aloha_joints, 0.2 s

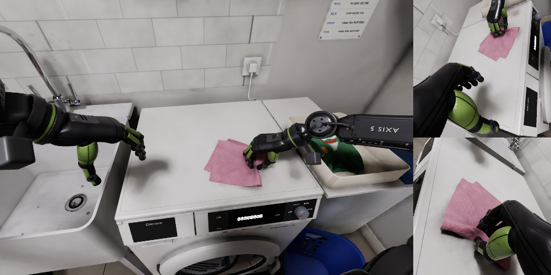R joints -31 103 13 117 -58 32 138, 400 -294 863, 5 8 -100, 60 80 10, 10, tips 16 38 121, 21 61 124, 4 65 124, -12 63 122, -28 64 109. L joints 104 49 -80 122 100 -66 14, 379 71 1027, 0 0 -100, -45 89 0, 79, tips 15 0 124, 21 -94 126, 4 -94 126, -13 -95 122, -27 -92 108. Torso joints 341. Base. Head -18 42. Camera 101 -27 1316, 71 -23 -67, -31 -95 0
[1.811, 0.850, -1.397, 2.132, 1.744, -1.148, 0.245, 0.83, 0.015, 0.000, 0.124, 0.021, -0.094, 0.126, 0.004, -0.094, 0.126, -0.013, -0.095, 0.122, -0.027, -0.092, 0.108, -0.545, 1.801, 0.235, 2.038, -1.021, 0.555, 2.415, 0.10, 0.016, 0.038, 0.121, 0.021, 0.061, 0.124, 0.004, 0.065, 0.124, -0.012, 0.063, 0.122, -0.028, 0.064, 0.109, 0.341, 0.000, 0.000, 0.000, -0.315, 0.732]

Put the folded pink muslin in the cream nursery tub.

[1.810, 0.850, -1.398, 2.131, 1.744, -1.147, 0.245, 0.83, 0.015, 0.000, 0.125, 0.021, -0.094, 0.126, 0.004, -0.094, 0.126, -0.012, -0.095, 0.122, -0.028, -0.096, 0.106, -0.567, 1.815, 0.248, 2.034, -1.009, 0.544, 2.411, 0.00, 0.016, 0.042, 0.120, 0.021, 0.058, 0.124, 0.004, 0.062, 0.124, -0.012, 0.060, 0.122, -0.027, 0.063, 0.109, 0.341, 0.000, 0.000, 0.000, -0.315, 0.732]
